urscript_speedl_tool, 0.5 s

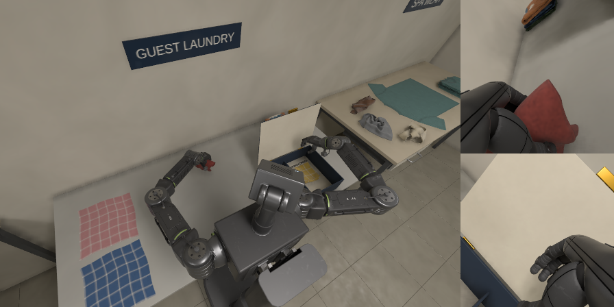R 460 853 758, -13 98 16, -61 -20 77, 34, tips 13 16 104, 18 63 106, 3 62 105, -10 63 102, -23 65 91. L -96 1022 754, -3 100 6, -52 4 -85, 21, tips 13 -21 105, 18 -55 106, 3 -55 105, -11 -50 103, -23 -51 92. Base. Camera 1116, 4 77 64, 100 -5 0

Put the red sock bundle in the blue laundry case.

speedl(in_tool([0.000, 0.000, 0.000, 0.00, 0.00, 0.00]), a=5) # right
rq_move(147) # right
set_thumb([0.000, 0.000, 0.000]) # right
set_index([0.000, 0.000, 0.000]) # right
set_middle([0.000, 0.000, 0.000]) # right
set_ring([0.000, 0.000, 0.000]) # right
set_little([0.000, 0.000, 0.000]) # right
speedl(in_tool([0.034, 0.007, -0.046, 0.02, 0.00, -0.09]), a=5) # left
rq_move(234) # left
set_thumb([0.000, 0.000, 0.000]) # left
set_index([0.000, 0.000, 0.000]) # left
set_middle([0.000, 0.000, 0.000]) # left
set_ring([0.000, 0.000, 0.000]) # left
set_little([0.000, 0.000, 0.000]) # left
set_base([0.000, 0.000, 0.000])
